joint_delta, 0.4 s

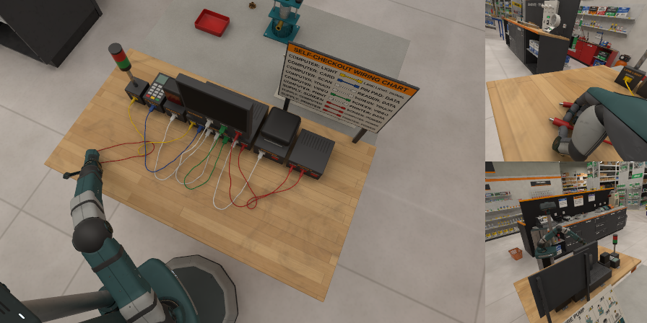R joints -84 50 82 3 38, 99 719 846, -35 25 -91, 57 82 0, 4, tips 18 30 106, 19 53 107, 7 43 74. Torso joints 570. Base. Camera 360 -43 2088, 21 28 -94, 80 -61 0

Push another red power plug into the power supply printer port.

R500504500499500496t500509497i502492496m500500495 B500500500
